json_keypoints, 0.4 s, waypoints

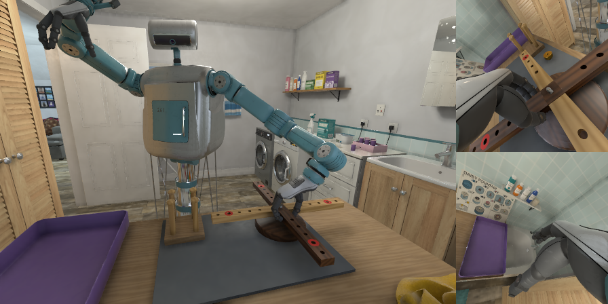R 469 -57 570, 0 0 -100, 100 0 0, 96, tips 15 -12 123, 21 106 124, 4 106 125. L 310 563 78, -8 -4 -100, -54 84 0, 35, tips 16 -21 124, 24 -71 126, 6 -71 125. Base. Camera 914 590 431, -91 -34 -25, -35 94 0
{"right": {"points": [469.3, -57.2, 690.3, 411.3, -57.2, 570.3, 527.3, -57.2, 570.3], "thumb": [15.0, -12.0, 123.1], "index": [21.2, 105.6, 124.3], "middle": [4.0, 106.3, 125.3]}, "left": {"points": [319.4, 568.0, 197.2, 295.6, 586.0, 77.8, 325.0, 539.7, 77.5], "thumb": [16.0, -20.9, 124.5], "index": [24.4, -70.7, 125.9], "middle": [6.1, -70.6, 125.4]}, "base": [0.0, 0.0, 0.000]}

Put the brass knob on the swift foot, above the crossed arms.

{"right": {"points": [469.0, -57.4, 690.1, 411.0, -57.3, 570.1, 527.0, -57.2, 570.1]}, "left": {"points": [319.7, 568.3, 228.4, 292.9, 590.6, 109.0, 327.9, 535.6, 108.7], "thumb": [15.2, -17.0, 124.5], "index": [24.5, -77.0, 125.9], "middle": [6.1, -76.5, 125.4]}, "base": [0.2, 0.0, 0.000]}
